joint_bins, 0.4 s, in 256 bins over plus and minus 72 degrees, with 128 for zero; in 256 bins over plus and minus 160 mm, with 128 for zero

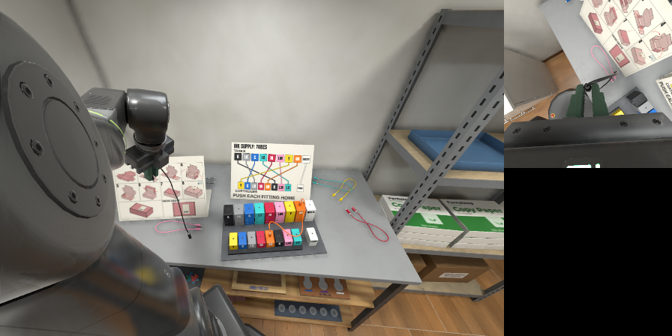R joints 12 0 98 16 64 -41, 415 -87 427, 35 17 -92, 41 -91 -1, 11. Torso joints 538. Base. Head -38 39. Camera -102 -53 791, 62 -48 -62, -61 -79 0

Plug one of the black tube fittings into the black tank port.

126 128 130 125 128 126 0 128 128 128 128 128 128
